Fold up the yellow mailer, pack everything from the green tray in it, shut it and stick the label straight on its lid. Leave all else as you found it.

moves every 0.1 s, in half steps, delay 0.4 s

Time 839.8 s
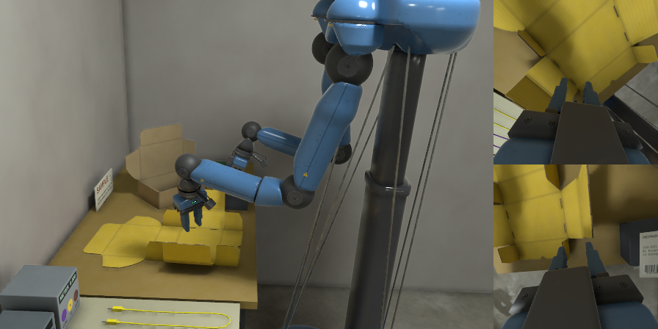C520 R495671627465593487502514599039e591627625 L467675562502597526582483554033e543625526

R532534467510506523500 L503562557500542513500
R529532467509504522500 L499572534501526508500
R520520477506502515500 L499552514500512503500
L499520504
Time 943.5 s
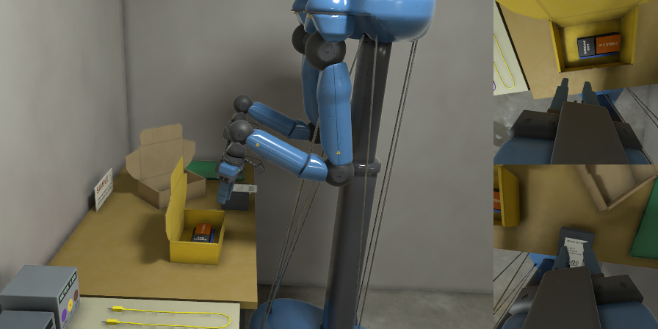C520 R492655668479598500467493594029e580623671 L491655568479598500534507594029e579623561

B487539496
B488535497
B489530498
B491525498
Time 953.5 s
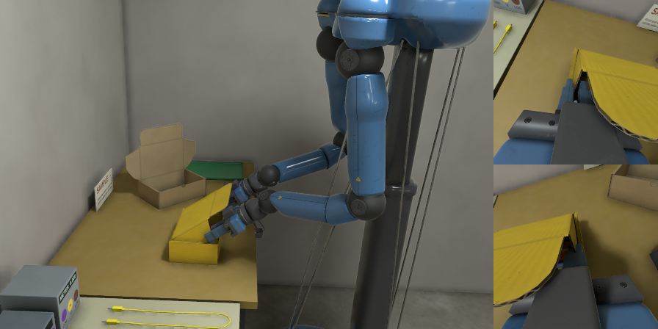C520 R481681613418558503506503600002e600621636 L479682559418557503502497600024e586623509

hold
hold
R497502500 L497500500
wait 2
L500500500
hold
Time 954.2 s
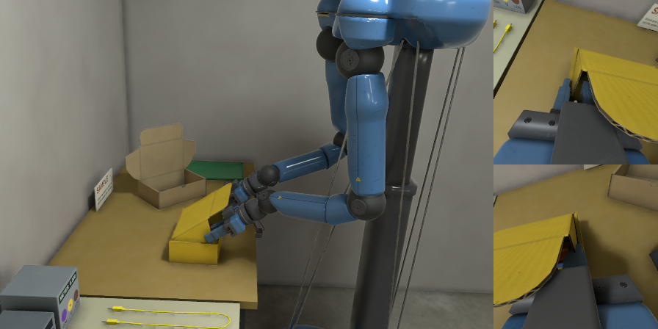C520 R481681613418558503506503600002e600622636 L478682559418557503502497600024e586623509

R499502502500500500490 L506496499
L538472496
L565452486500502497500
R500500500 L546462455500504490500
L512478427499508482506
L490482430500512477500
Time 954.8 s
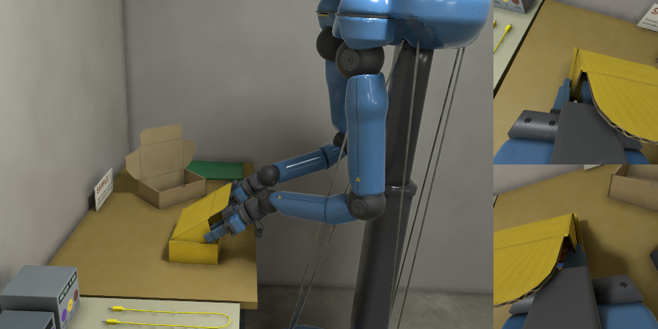C520 R481681613418557503506503600002e600622636 L479681559418557503502497600024e586623509

L477476453501514476500
L467470473499516474507
L460464487499520472500
L454460498500524470509
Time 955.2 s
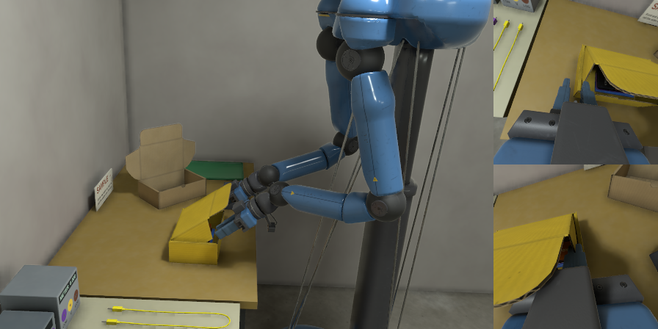C520 R481681613418557504506503600002e600622636 L488674549423564506505497600024e598620503

L454460505501526468500
L453466513503524470514
L451478526505526469500
L450492540507526470517
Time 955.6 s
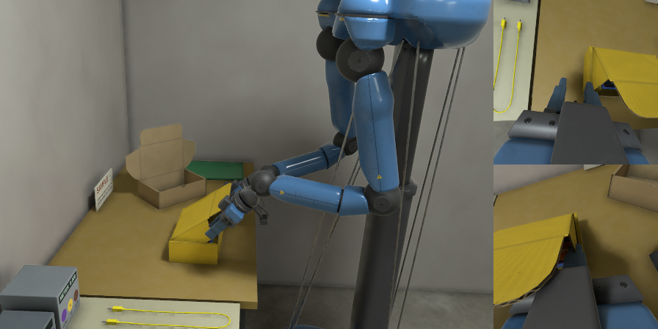C520 R481681613418557503506502600002e600622636 L481667542439578515517495598036e595622514

L451502556510526473500
L451512566512528474519
L451518573513528475500
L454524578514524478504
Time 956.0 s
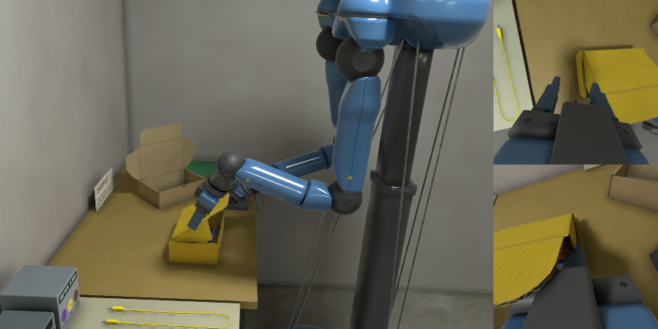C520 R481681613418557504506502600002e600622636 L469660546465589529536484592066e563625521

L465534584512520481500
L476546589508516483500
L482552588506512485500
L485552584507510488500
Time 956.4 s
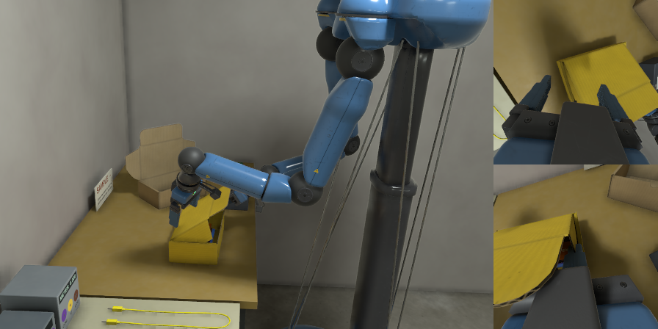C520 R481681613418557504506502600002e600622636 L459662559488591541548470582092e545621524

L494558568504508491500
R500500500497500500522 L503564550504506495500
L507548528501502498500
R500500500500500500500 L504520508
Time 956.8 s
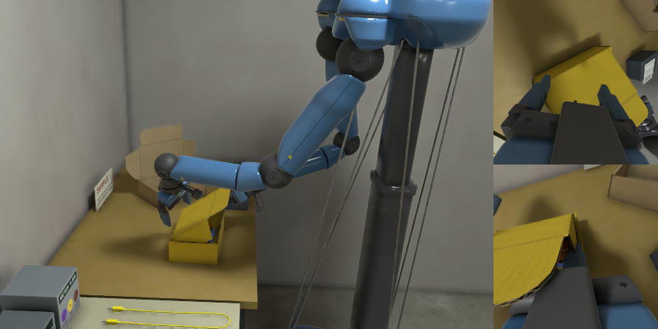C520 R481681613418557504506502600002e600622636 L453672578507588548553457573094e526611531

hold
L504504498500500500500
hold
hold
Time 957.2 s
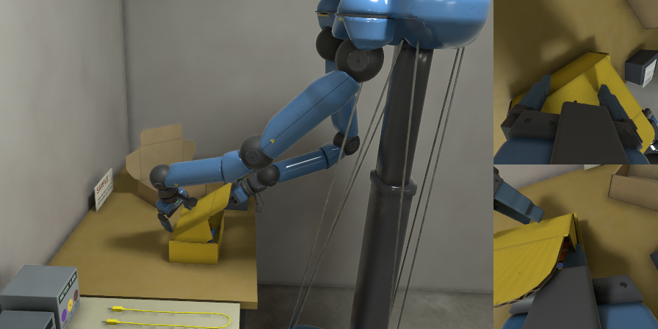C520 R480681613418557503506503600004e600621636 L452683589514586550554452569094e514602538

R500500500
hold
hold
R527482497 L501502498
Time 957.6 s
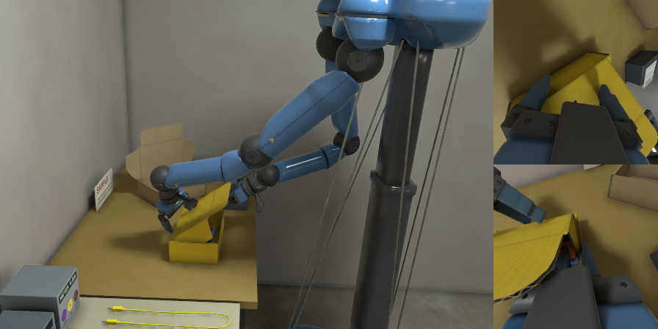C520 R480682613418557503506503600024e600622636 L452683590514585550554451569094e514602538

R550464500
R551460515501500496500
R541466533502498491500 L503502500
R528476553502498484500
R516480559503498480506 L503504500497500500500
R513480540502498477500 L504508501491502506500
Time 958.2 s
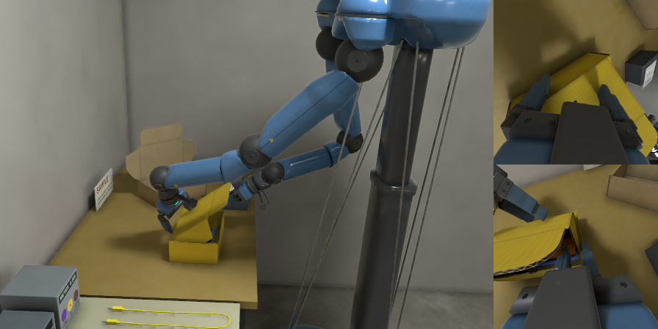C520 R486678613418558503506503600024e605620639 L452683590514585550554451569094e514601538

R515480516501498471511 L506514502483504512500
R516478505498498469500 L506520505479506514500
R516478505497500468516 L505522506476504515500
R518478506499500467500 L504522505478504513500
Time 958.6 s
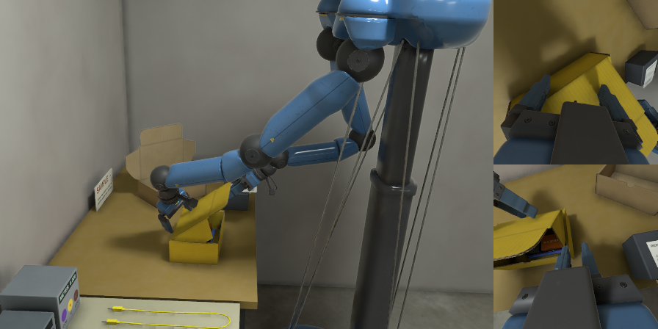C520 R493672623425566503505501600024e614617633 L452683590513586550554452569094e514602538

R518480499500500470515 L502520504480504513500
R516494465498500476500 L500514503487502510500
R514508431500500483516 L500510503
R513514415500500487500 L502508501496498502500
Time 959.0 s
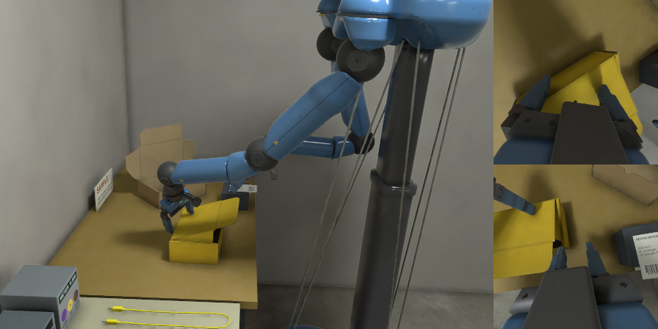C520 R497667625442582502504501600040e610618630 L453686590507593537560466573094e519605541

R513516415498500489511
R512524417498500489500 L500510503
R510534420499500492500
R505548429 L500510503498500503500
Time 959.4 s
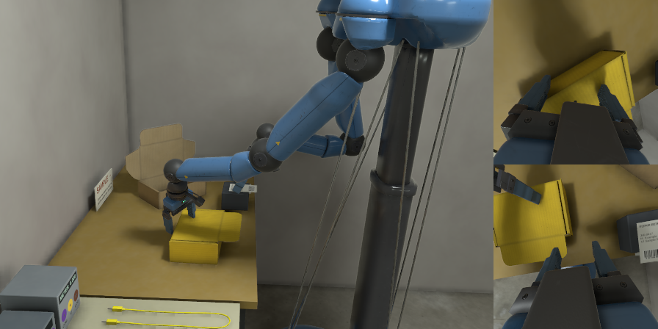C520 R501665618458591502504500600069e603621633 L454688590503596529563476574094e521605543

R503554442
R502536467498500499500
R500512490
hold
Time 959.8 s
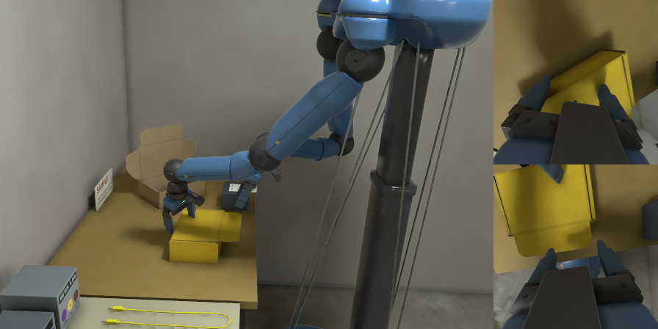C520 R504672597465594502504500600080e592623637 L454688590503596528563476574094e521605543

hold
hold
hold
R498500503
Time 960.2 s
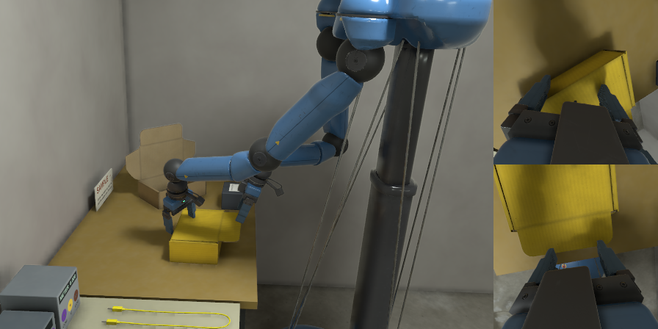C520 R504678591465594502504500600080e590624637 L454688590503596528563477574094e521605543

hold
hold
hold
R494534505 L502514507
R490564507 L503514510
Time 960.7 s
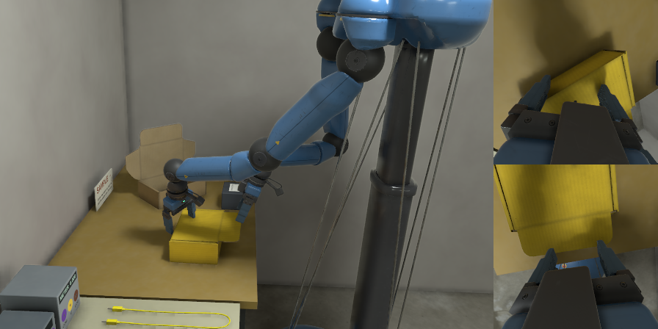C520 R504678591465594501504500600080e590624637 L454688590503596528563477574094e521605543

R491556506500502497500 L504514508496500502500
R495536504
R493528502499500494500 L502516504
R493528502
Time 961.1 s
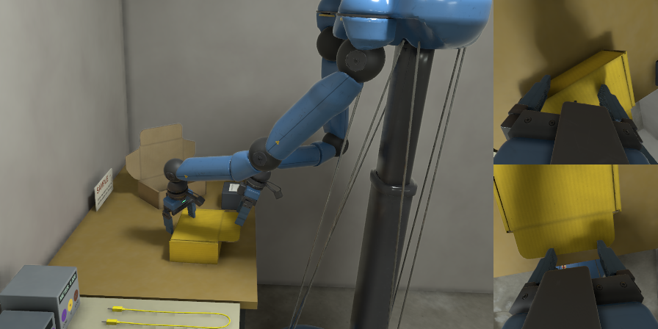C520 R504683592466594501504500600080e590624637 L454688591503596528563476574094e521605543

R493528502499500494500
R493530502499500494500
R490534503499500494500
R493540502500500493500
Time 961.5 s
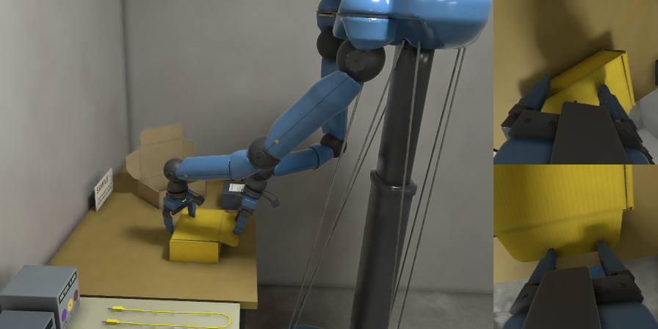C520 R502691592468595501505500600080e588624635 L454688591503596528564476573093e520604544

R498548503499500492500
R502552504499500492500 L502516504
R504536505 L502510504499498502500
R496506505 L500506503501498498500
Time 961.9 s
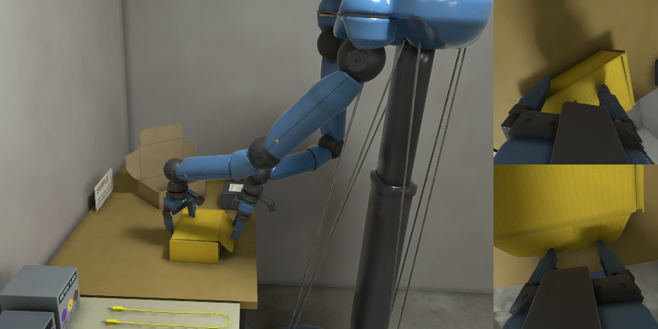C520 R501696592470595501505500600080e585624633 L454688591503596528564476573093e520604544

R484474501 L502500501505498496500
R481458498 L501492498512498494500
R478448499 L505488496514498491500
R477444498 L505488496514496491500
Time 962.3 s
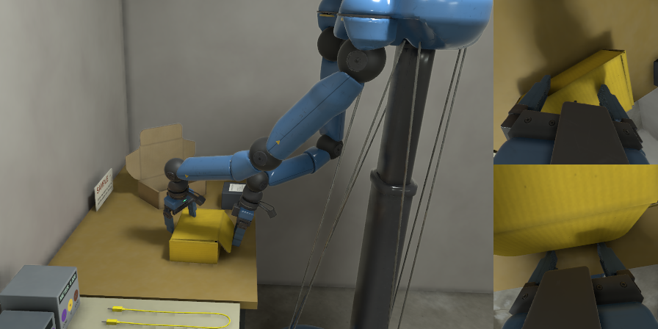C520 R502702592473596501505500600080e583625632 L454688591503596529563475574094e521605544

R474448498 L502490497514496491500
R470452500 L500490497513496490500
R467466501500500500500 L500492497510498490500
R464480501500500497500 L500496497508498493500
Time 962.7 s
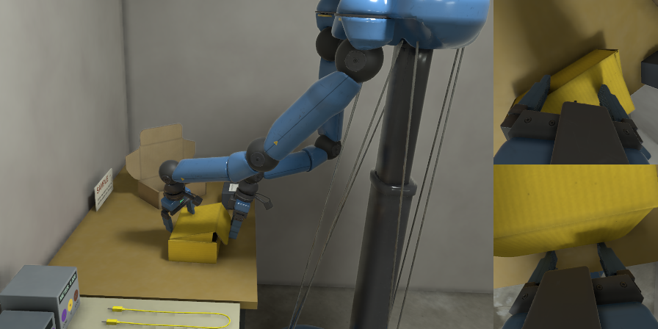C520 R499693593475597501504500600080e583625631 L453686591508592538560465572094e519605541

R463490503500502490500
R466496502499502484500
R477496500498500479500 L506512499495502504500
R492494501498500479500 L506520499490504507500
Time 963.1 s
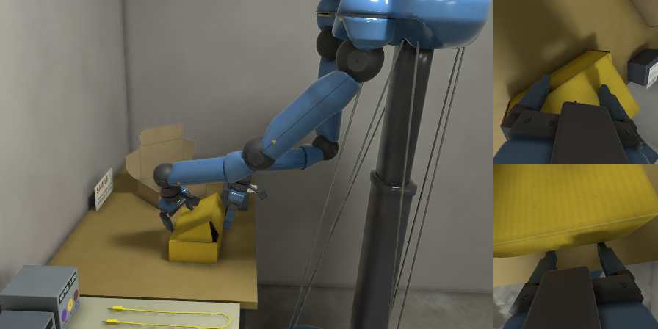C520 R493685593475597501504500600080e579625629 L453683591513587548556454569094e516603539

R498494499498502486500 L506524502484504508500
R503498500 L506522502483504510500
R508498499500502507500 L505518504486504509500
R514494501501500518500 L506520502483502510500
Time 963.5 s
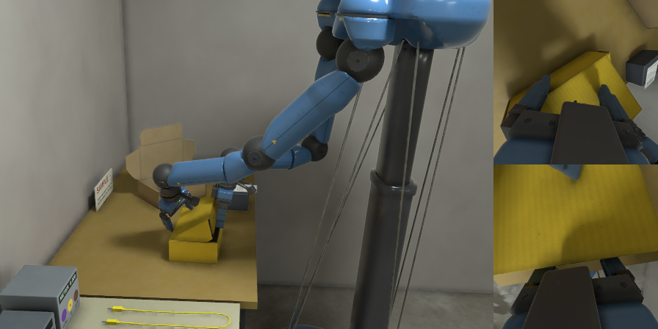C520 R488685593491600500504500600080e567624624 L453684591512588547556455570094e517603539

R523488510500500523500 L505520504483502510500
R528480519501500526500 L505518504486502509500
R527470530502500524500 L502516504486502509500
R520464537500500520500 L502514504488502509500
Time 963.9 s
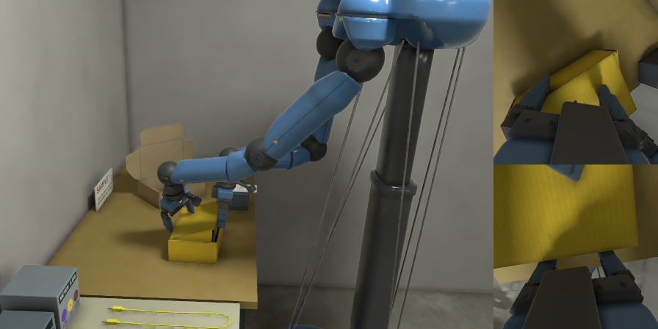C520 R490685593490599500504500600080e568624624 L453686591508592538560465572094e518604541

R511476526 L500508503494500505500
R503494510500500503500 L502510501
hold
hold
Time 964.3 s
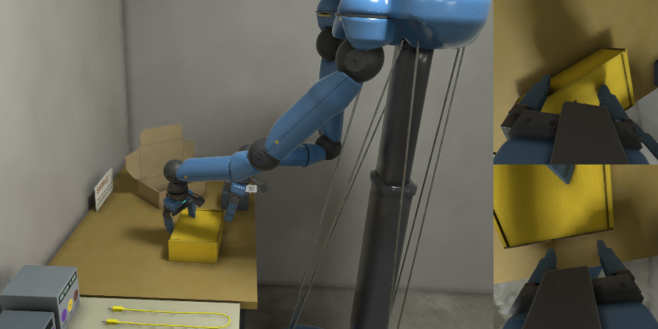C520 R495679598472596501504500600080e582625630 L454689592503596528563476574094e520605543

hold
hold
hold
R500500500
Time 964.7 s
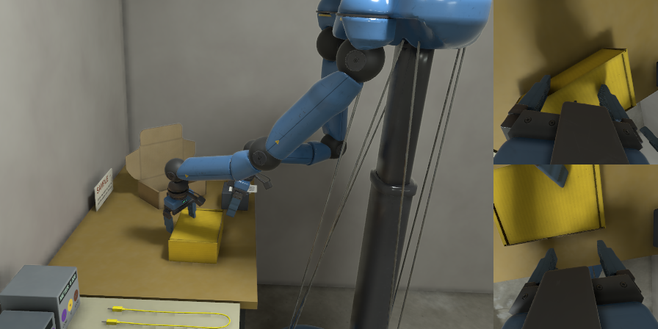C520 R496677600469595501504500600080e587624632 L454688592502596527563477574094e521605544

hold
hold
R498494509500500500490 L504470495495506504497
R500488517500500500480 L506434485494514505481
R501486518 L511438466490530507500
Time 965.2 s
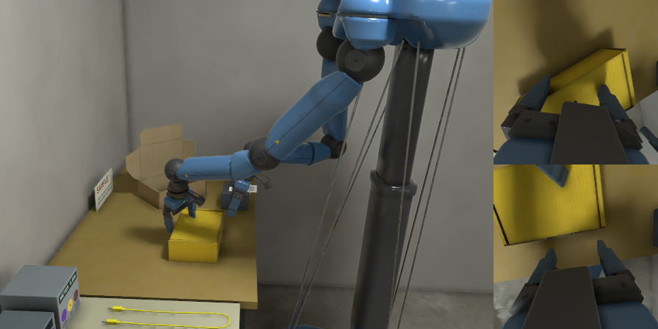C520 R496677600469595501504500600080e587624632 L454688592502596528563477574094e521605544

R502486517500500500470 L518466446486548509465
R502486517 L518482439486556509500
R502486517500500500480 L517488438487556508475
R500488517 L517490438484554508500
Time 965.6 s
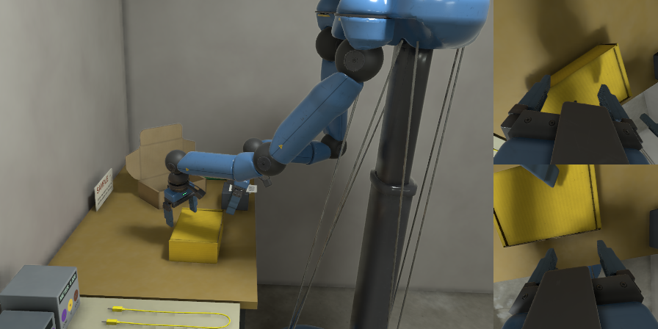C520 R496676602469595501504500600080e588624632 L455680589502597524570481569090e524608542

R500488520500500500490 L518490439484554508483
R501486518 L517490440484556508500
R502486517 L516490445485552506500
L511494466492532504500
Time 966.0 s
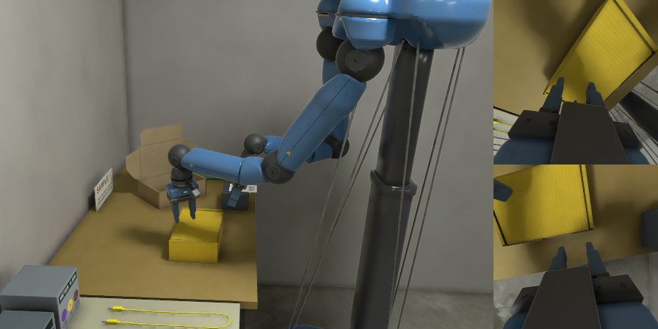C520 R496673606469595501504501600040e590624632 L459676576503599512593492536043e530612538

R500498503
hold
L499500502
hold
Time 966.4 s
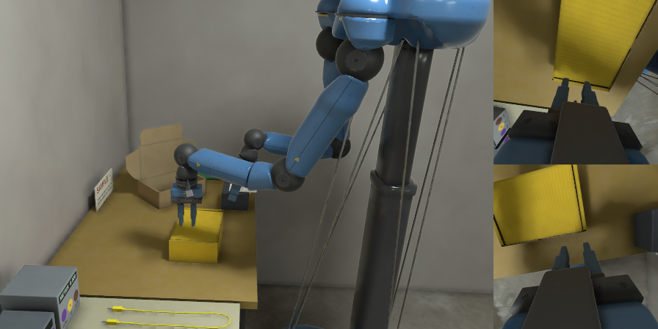C520 R497670610469595501504501600030e591624632 L463674563500600501600500498028e536616534

hold
R501498498
R500498497
hold
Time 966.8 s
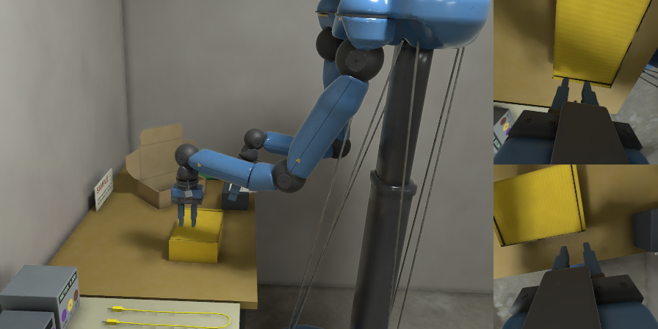C520 R496670610469595501504501600030e591624632 L463674563500600500600500497028e537617533

hold
hold
B497502496
B488506483
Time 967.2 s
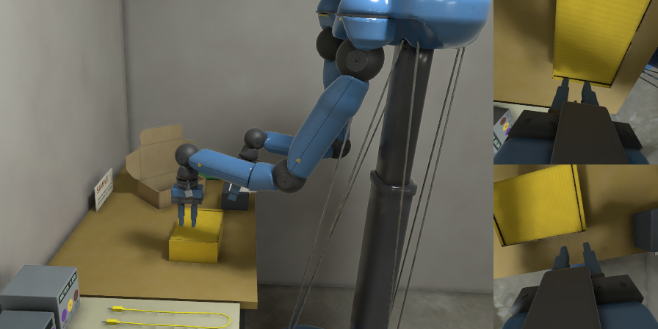C520 R497670610469595501504501600030e591624632 L463674563500600500600500497028e537617534

B476512466
B465518451
R512494497 B457523441
B454525437
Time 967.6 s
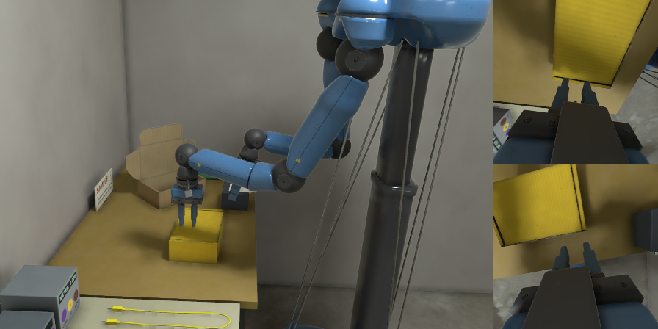C520 R497670610469595501505501600030e591624631 L463674564500600500600500496028e538617533

B456524438
B462521444
B470517455
B481511471
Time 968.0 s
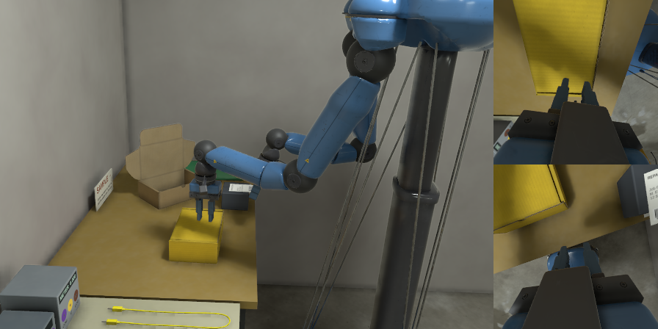C520 R520670616470595506521501598030e613624623 L479674575500600500598500480028e546617534

B493504488
hold
hold
hold
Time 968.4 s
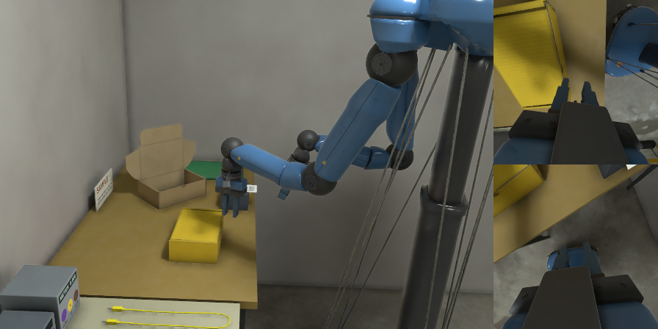C520 R544670616471595511536500593030e639624608 L497673582500600501594500465028e557617532

hold
hold
hold
hold
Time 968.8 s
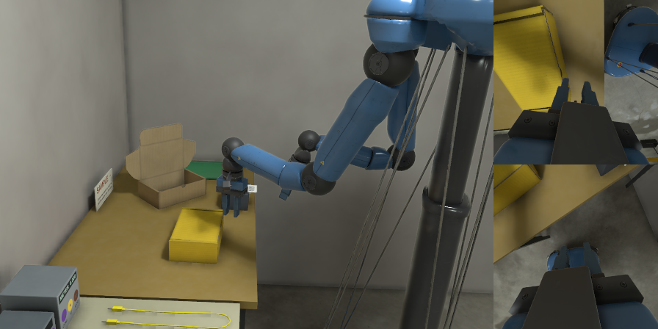C520 R544670617471595511537501593030e641624607 L497674584500600500593500464028e558617531

hold
hold
hold
R501498498e500508500 L501498498e500506500
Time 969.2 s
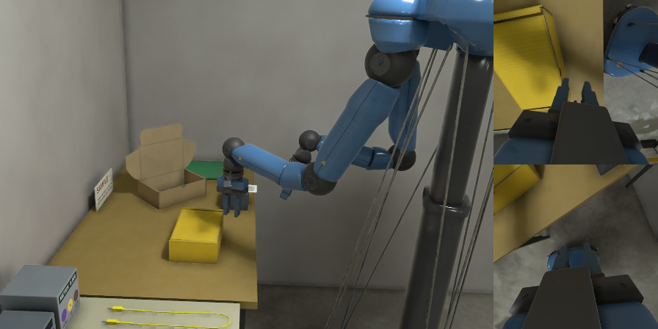C520 R545670617471595511537500593030e641624607 L498674583500600501593500464028e558617531

R501496498e497516500 L501496498e500516500
Re496524499 Le499522502
Re494530501 Le499528502
Re493534500 Le498532503
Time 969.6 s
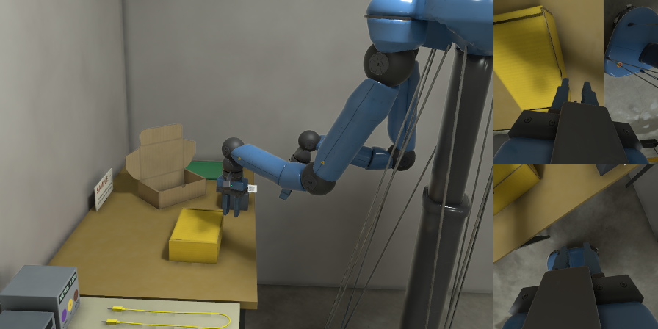C520 R544670617471595511537501593030e641624606 L497674584500600500593500464028e558617531

Re492538501 Le498534503
Re490540500 Le495536504
Re487542500 Le495536504
Re487540500 Le494534505
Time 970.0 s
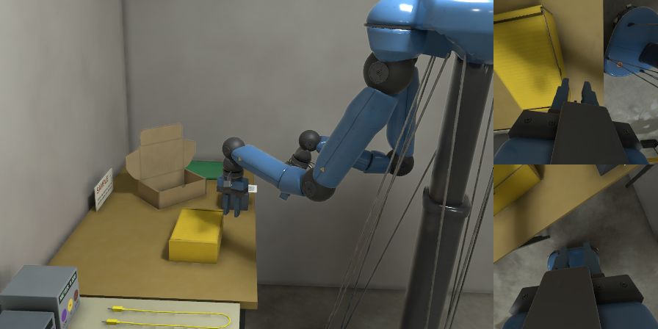C520 R545670617471595511537501593030e640629607 L498674584500600500593500464028e558622531

R500500500e487536500 L500500500e494532505
Re487532500 Le495528504
Re490526500 Le495522504
R500500500e492518501 Le498516503
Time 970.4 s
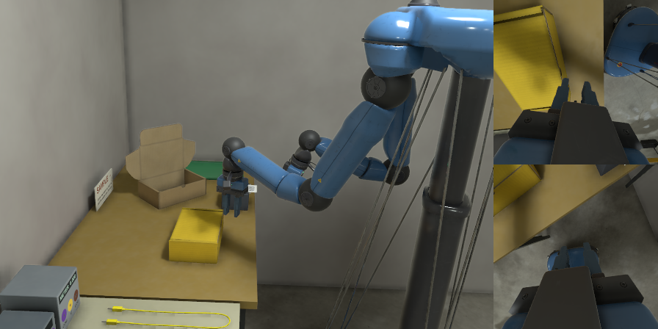C520 R545670617471595511537501593030e638637607 L497674584500600501593500464028e557629532

Re494510501
hold
hold
R463502527491508508500
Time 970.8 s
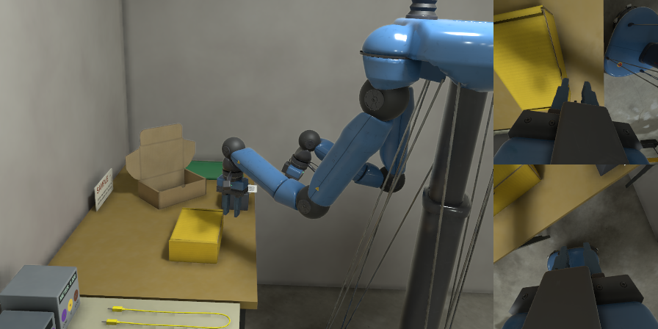C520 R545670617471595511537501593030e635645607 L497674584500600500593500464028e556636533

R425504557484518515500 L500502500
R416504570480524517500
R422502574477524520500
R442502581475528524500
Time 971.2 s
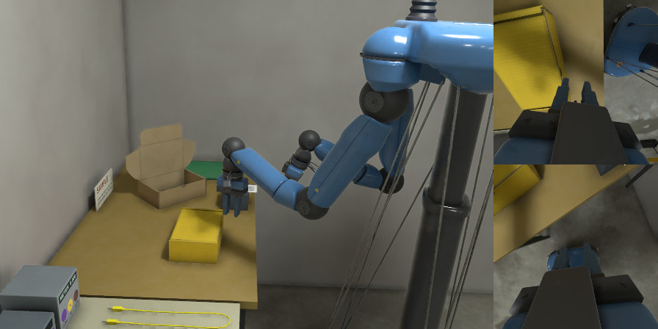C520 R544670617471595510538502593030e635646607 L497674584500600500593500464028e556637533

R466500587473532527500
R487500585471532529500
R503500580471532529500
R511502576471532529500
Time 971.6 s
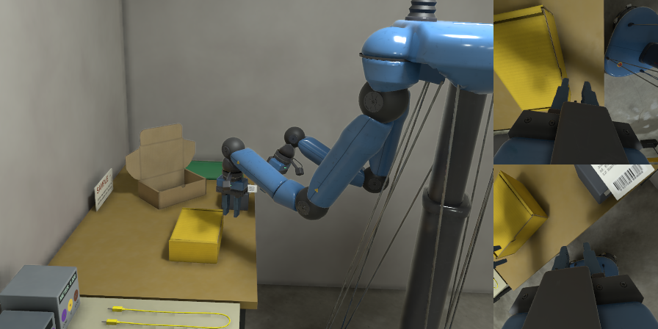C520 R526671633458591501552523583030e622646608 L497674584500600500593500464028e556637533

R514502572473532527500
R514500565471534526500
R514498558471534526500
R520500547473532527500
